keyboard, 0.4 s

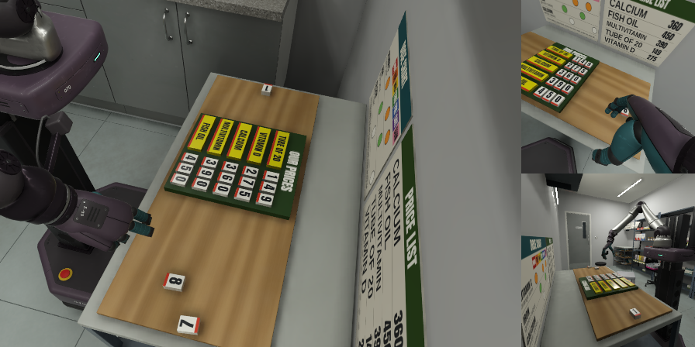R -210 550 309, -14 91 38, 96 22 -18, 70, tips 15 4 125, 24 89 126, 6 89 125, -9 40 66, -21 39 59. Base. Camera 682, 6 79 61, 100 -7 0

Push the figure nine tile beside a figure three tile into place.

> d1 w1
